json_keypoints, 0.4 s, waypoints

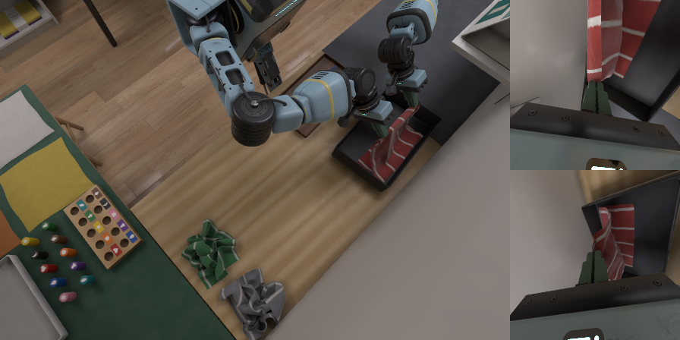R 589 -49 195, 65 17 -74, -76 5 -65, 2. L 590 134 159, 65 15 -75, -76 5 -65, 2. Base. Camera 607 -602 1004, -23 23 -94, 70 71 0
{"right": {"points": [510.6, -69.1, 284.1, 597.0, -49.6, 202.4, 580.4, -48.4, 188.1]}, "left": {"points": [512.6, 116.4, 248.6, 581.9, 134.8, 151.8, 598.4, 133.6, 165.8]}, "base": [0.0, 0.0, 0.000]}

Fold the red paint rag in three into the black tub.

{"right": {"points": [507.7, -69.1, 283.1, 593.2, -50.2, 200.2, 575.1, -49.0, 185.2]}, "left": {"points": [511.7, 117.2, 247.5, 580.0, 134.9, 149.9, 595.4, 133.9, 162.6]}, "base": [0.0, -0.1, 0.000]}
